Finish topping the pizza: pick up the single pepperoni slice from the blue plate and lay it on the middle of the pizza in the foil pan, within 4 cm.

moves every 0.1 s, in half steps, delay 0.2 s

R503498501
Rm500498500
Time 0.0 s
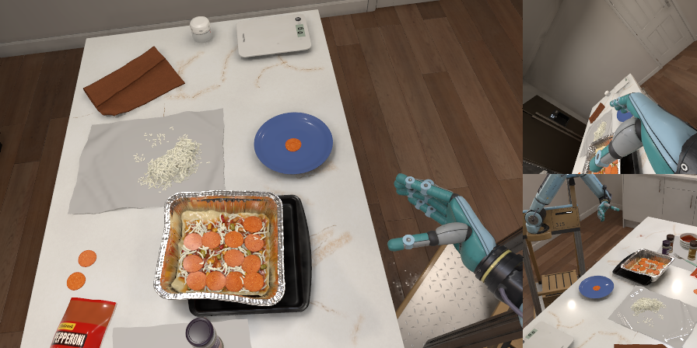C555 R542654337404510526527505596096t515488623i521606624m504606625r487607622l472604602e607579354

Ri498500500m500481499r500489501l500498501
Ri496500500m500456485r500458494l502476507
Ri495500500m502445462r502437467l506446496
Rm502459456r503450448l507439468
Ri498500500m502483469l505462455
Rl501489465
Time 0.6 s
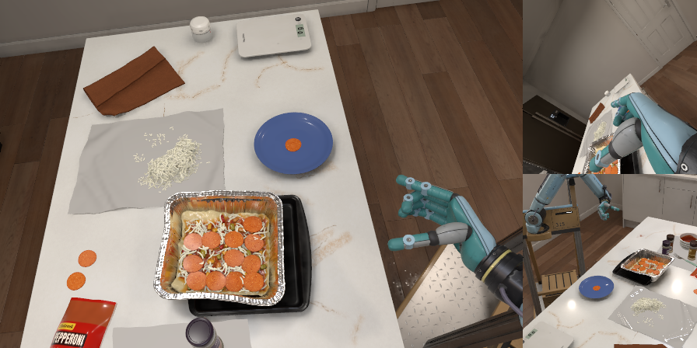C555 R542653337404510526527505596076t515488623i517605624m505552599r488550602l476562605e608579354

Rm500499494l500500486
Ri499500500m500500496r500500495l500501494
R498500505496504497500t500503501i500496501
R494502515493510495500t500507501i500493501
R487502526488520491500t500510501i500491501
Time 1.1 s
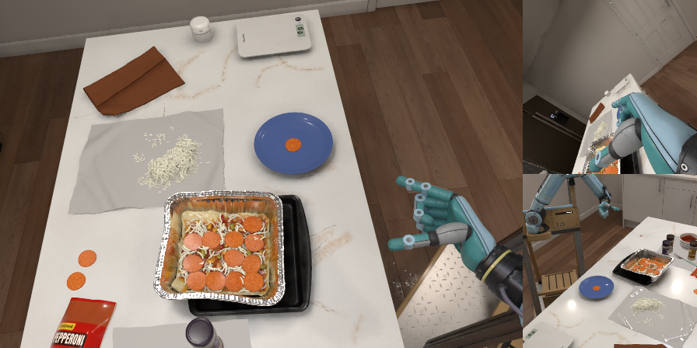C555 R542654337404510527527505596070t515488623i515604624m506544575r490540567l478539561e608579354

R482504538481528487500t500511500i500490500
R477508545478534485500t500509499i500490496
R476510550474538482500t500509494i500490491
R472512552472540483500t500510488i500493491
R473514554471540484500t500509486i500496492
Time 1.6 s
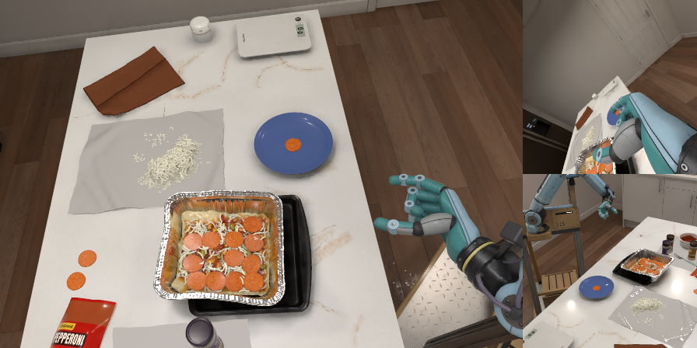C555 R539655345412522542545513588045t515504623i515586621m506544575r490540566l478539560e605579358

R471514555472540486500t499503495i500496493
R471516555470542487500t500502496
R471516555471542489500t500504497i500498500m500500499r500501499l500500499
R473516554469542490500t500502497i500500499r500501500
R473518554470542492500t500500499
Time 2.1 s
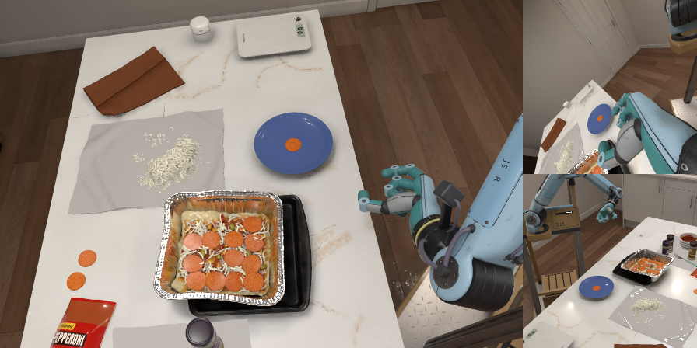C555 R534659356429540558569523568033t515514610i515580611m506544574r490540566l478539560e600580365

R473520554468542493500l501500500
R471522555469542494500m500500501
R471522555470542496500
R471522555470542496500
R474522556469544499500
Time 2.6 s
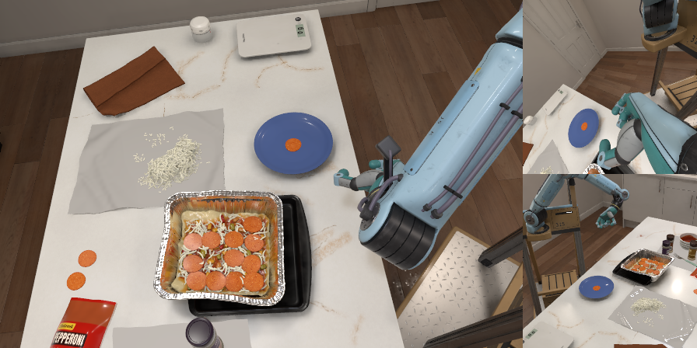C555 R529664366448555565585530542033t515514609i515580610m506544574r490541566l479539559e594582371

R472524557469544499500
R474524556470544500500
R473524554470544500500
R473526554471544502500
R474528556471544502500
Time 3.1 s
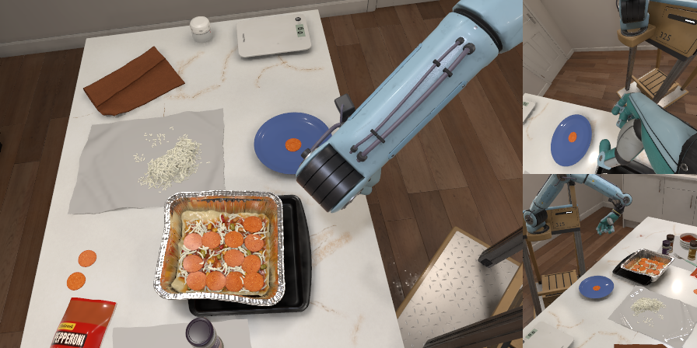C555 R524670378471570565594535505033t515514609i515580610m506544575r490541566l479539559e587586382

R474528556472544504500
R474530556473544506500
R476530555473544506500
R476530555473546506500
R476532555476546507500
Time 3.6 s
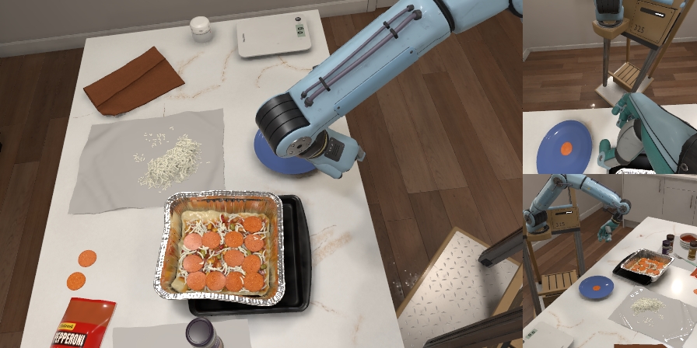C555 R519677389488581557589535470033t515514609i515580610m506544575r490541566l479539559e581590393

R477532554476546507500
R477534554477546508500
R479534553477546508500
R477534554478546510500
R479536553478546510500
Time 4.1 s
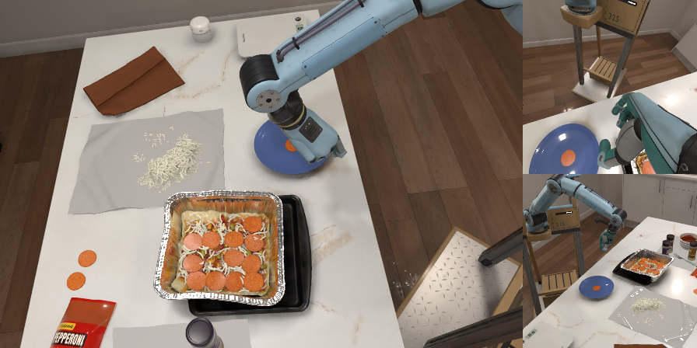C555 R514684399500590545572531438033t515514609i515580610m506544575r490541566l479539559e578595405

R479536553478548510500
R480538550478548510500
R480540550478548510500
R482540549479548512500
R482540549481548511500
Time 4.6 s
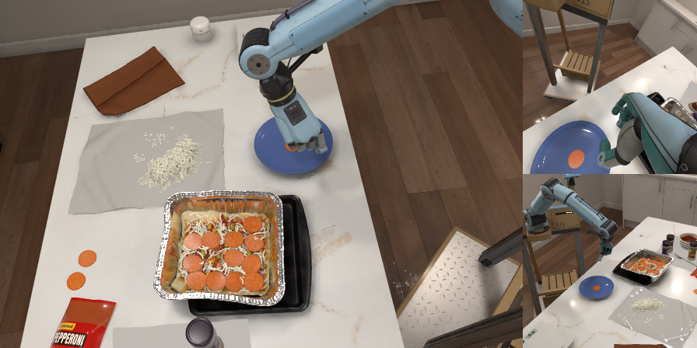C555 R510692409507595529546523414033t515514609i515580610m506544575r490541566l479539559e577599418

R483542548481548511500
R484544546481548511500e509516552
R484544546484548512500e510514551
R485546543484548512500e513514552
R485548543484548512500e517516555
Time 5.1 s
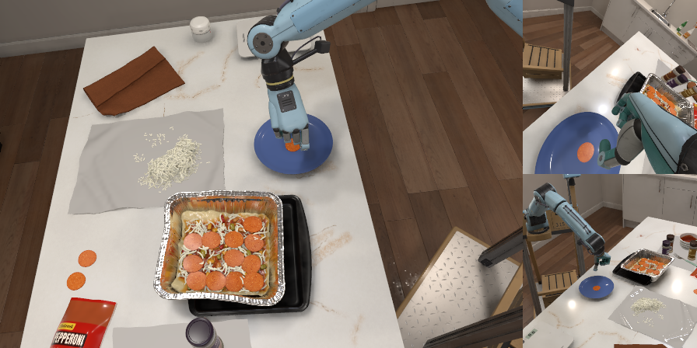C555 R506701418507599514514513402033t515514609i515580610m506544575r490541566l479539559e578603429

R488550541484550512500
R488550536485548511500
R491548533487544510500
R492542527489538509500
R496534521491532508500
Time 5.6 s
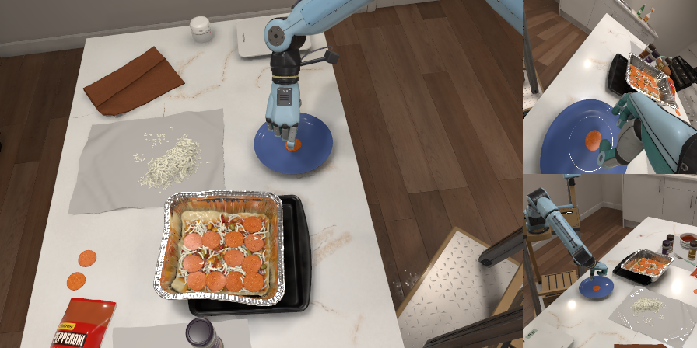C555 R503711425503600502480503402033t515514609i515580610m506544575r490541566l479539559e581606440

R498522513494522506500
hold
R501504502499506503500
hold
hold
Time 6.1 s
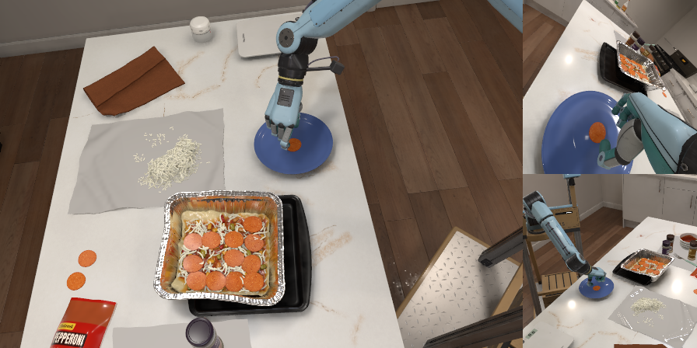C555 R502716428500600498466498406033t515514609i515580610m506544575r490541566l479539559e583608444

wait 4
R503496496
hold
hold
hold
R503500496t500500499
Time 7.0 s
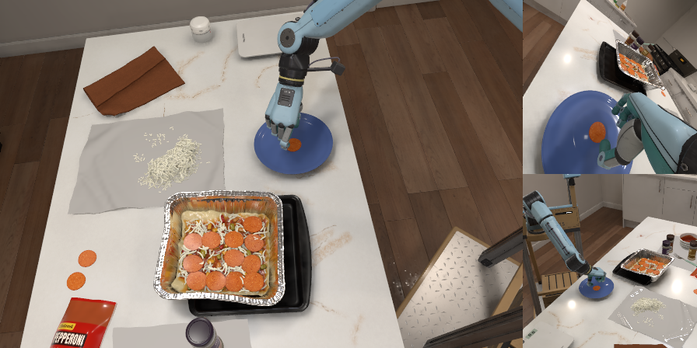C555 R502716428499600498465498406033t515514609i515580610m506544575r490541566l479539559e583608444

R503516498t500502500i500498500m500500499r500500499
R505534497t500505499i500495499m500500497r500500497l500501498
R505546497t500501499i500499498m500499500r500499500l500500501
R505550497m500500501l500500501
R503542498
R503534498i500501500
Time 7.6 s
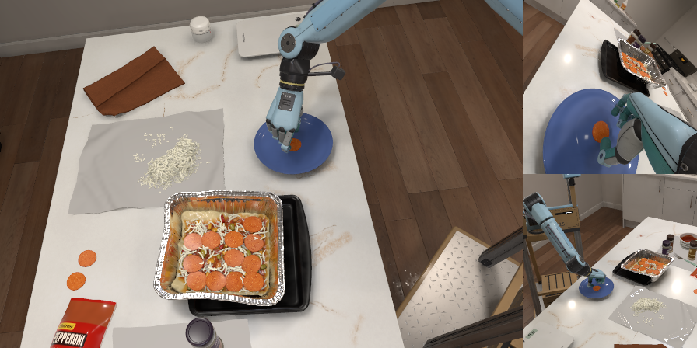C555 R502722427499600498465498406028t515517608i516577608m506543573r490540565l479539559e582611446

R502524499
R502516499
R503514498
Rt500499501
R503514496497500499500t500498501
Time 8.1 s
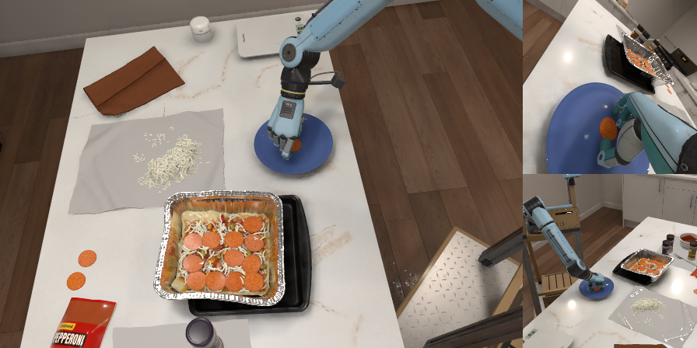C555 R502726427499600498465498406030t516516607i516579608m506544574r490540566l479539560e581614447

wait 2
R503508498t500501500i500498500
R503504498t501505500i501495500
R503502498
Rt501506500i500495500
Ri500495500
Ri501495500
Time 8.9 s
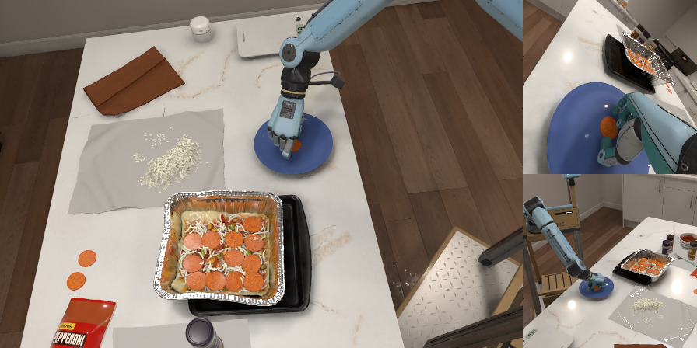C555 R503727427499600498465498406024t516520607i517574608m506544574r490540566l479539560e581614447

Ri501495500
Ri501495500
Rt501503500i501495500
Rt501504500i500495500
R501500497t501504500i500495500
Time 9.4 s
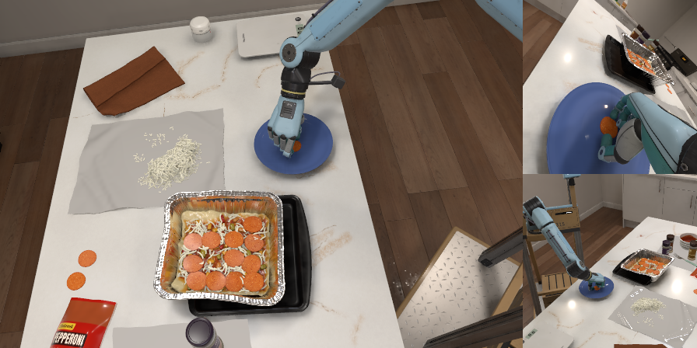C555 R503727427499600497465497406018t516522606i518567608m506544574r490540566l479539560e581614447

Rt501504500i500495500
Rt501504500i501495500
Rt500504500i500495500
Rt500504500i500495500
Rt500504500i500495500
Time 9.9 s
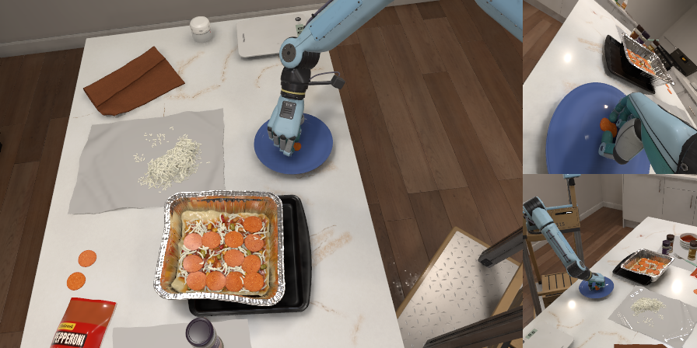C555 R502727427499600497465497406008t518528606i518560608m506544574r490540566l479539560e581614447

Rt500504500i501495500
Rt500504500i501495500
Rt500504500i501495500
Rt500504500i500495499
Rt500501499i500499499
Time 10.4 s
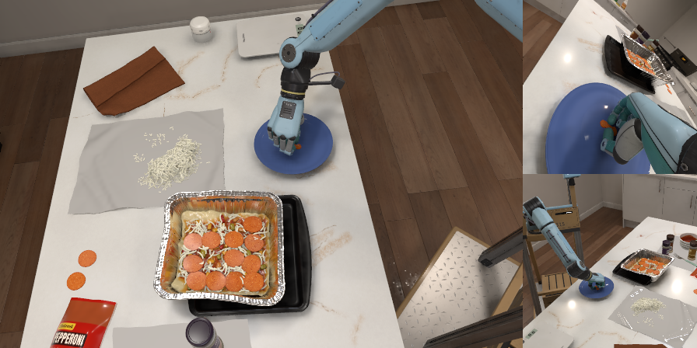C555 R502726427499600497465497406000t517533607i519554609m506544574r490540566l479539560e581614447

Rt500502499i500498499m500500499r500501499l500500499
hold
Rm500500498
Rr500500499l500500499
R502500499
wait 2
R502496499
R502494499
R502490499
R502488499
R502486499
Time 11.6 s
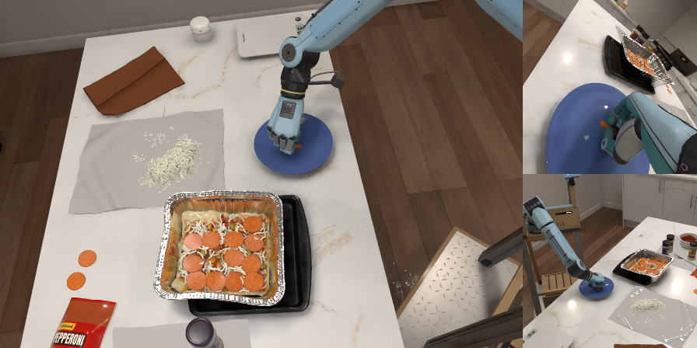C555 R503726427499600497465497406000t517534607i519554609m506544572r490540564l479539558e581614447

R502484499
R502480499
R502474499
R502462499e508474486
R502448499
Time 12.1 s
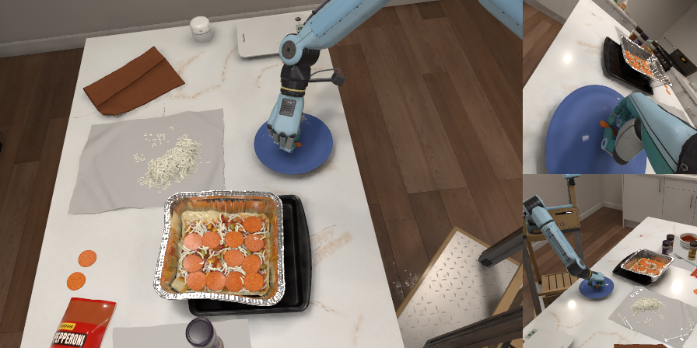C555 R503724427499600497465497406000t517534607i519554609m506544572r490540564l479539558e582612447

R502434499
R502426499
R502442499
hold
hold
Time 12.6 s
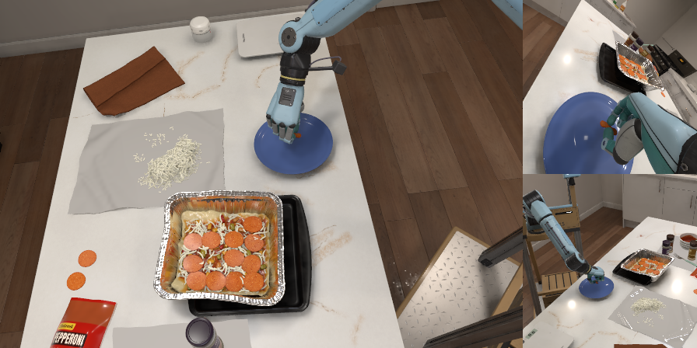C555 R503713427499600497465497406000t517534607i519554609m506544572r490540564l479539558e585605444

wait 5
R502496499
hold
hold
R495478487
R487458473
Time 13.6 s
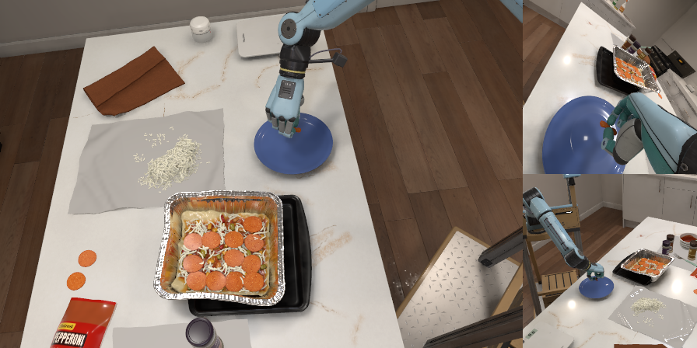C555 R503710427499600497465497406000t517534607i519554609m506544572r490540564l479539558e585604443

R475440447
R463434427
R453436405
R446440391
R442450384e469496428
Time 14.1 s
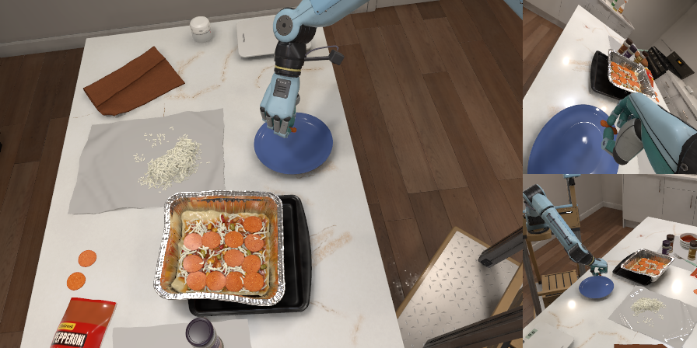C555 R498701419499600497465497406000t517534607i519554609m506544572r490540564l479539558e584600437

R439458378
R437468375
R436476373
R436484373
R436490373
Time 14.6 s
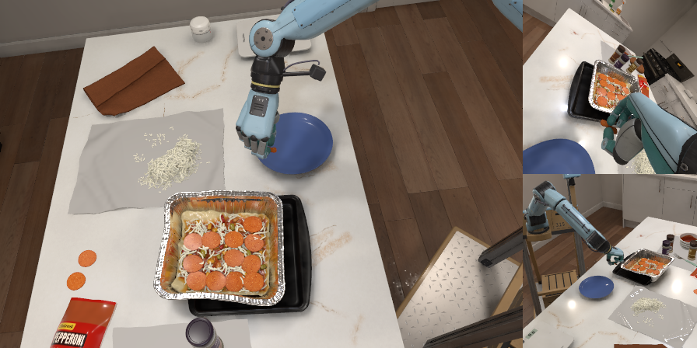C555 R487693398500600497465497406000t517534607i519554609m506544572r490540564l479539558e579600425

R438502372
R439512374
R440528377
R442544384
R449570398e449584430
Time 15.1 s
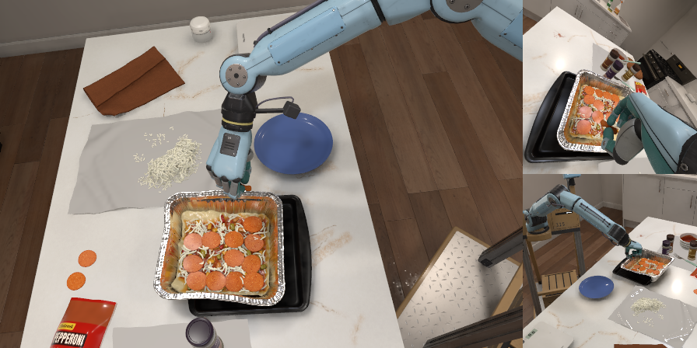C555 R473693371500600497465497406000t517534607i519554609m506544572r490540564l479539558e567611408

R459590415e451590441
R472598442e464580456
R485594465e473568476
R495576482
R499556494
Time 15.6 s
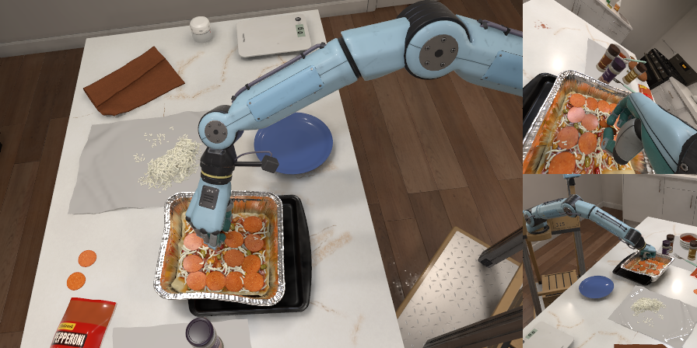C555 R463708353500600497465497406000t517534607i519554609m506544572r490540564l479539558e558627397

R501536497
R502522499
hold
R503504501
hold
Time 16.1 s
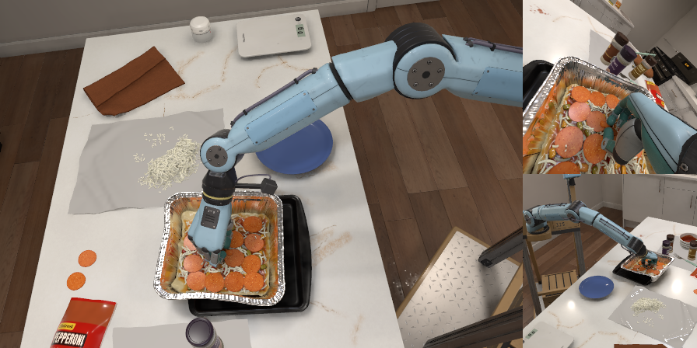C555 R463718352499600497465497406000t517534607i519554609m506544572r490540564l479539558e556633397

hold
hold
hold
hold
hold
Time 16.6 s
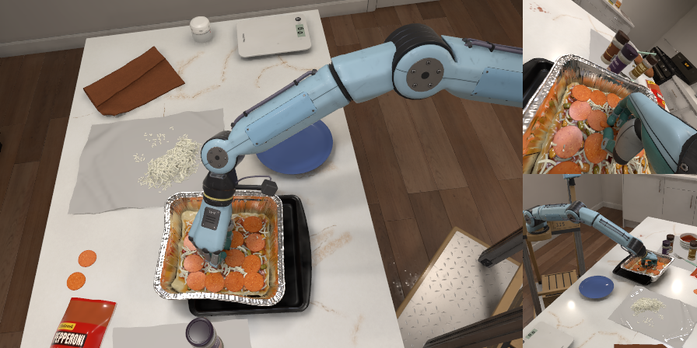C555 R463719352499600497465497406000t517534607i519554609m506544572r490540564l479539558e556633397

hold
hold
hold
hold
hold
